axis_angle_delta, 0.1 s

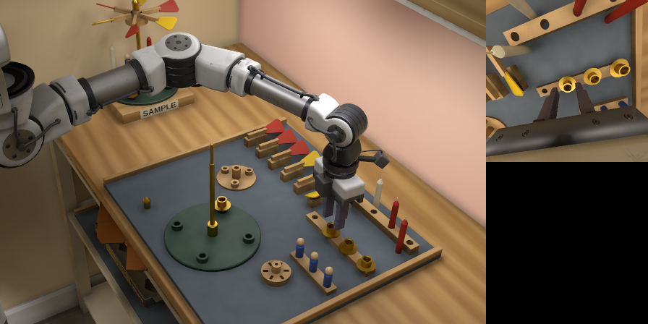R 777 -296 64, 0 -1 -100, -9 -100 1, 32. Base. Camera 69 -1061 973, 43 67 -60, 85 -52 2

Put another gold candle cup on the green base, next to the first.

position: 0.0 0.0 -1.6; rotation: 0.98 0.19 0.00 0.7
base: 0.0 0.0 0.0
